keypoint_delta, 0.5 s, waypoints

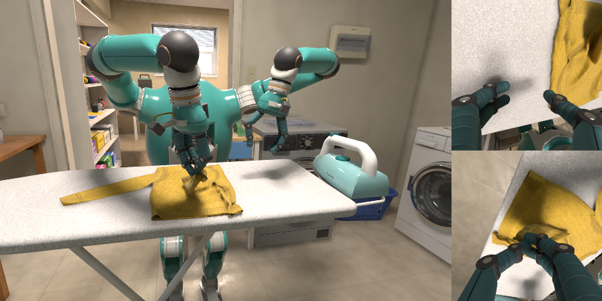R -59 188 517, 10 97 20, -70 -7 71, 0, tips 0 -3 144, 12 4 147, -12 3 146. L 106 179 694, -24 97 -4, -96 -24 -15, 50, tips 0 34 145, 12 -33 147, -12 -33 147. Camera 1165, 1 28 96, 100 -2 0

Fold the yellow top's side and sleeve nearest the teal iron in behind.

R532514496495500498504498505t500523485i500479488m500479487 L500500500496499499505502501t500500500i500500500m500501500
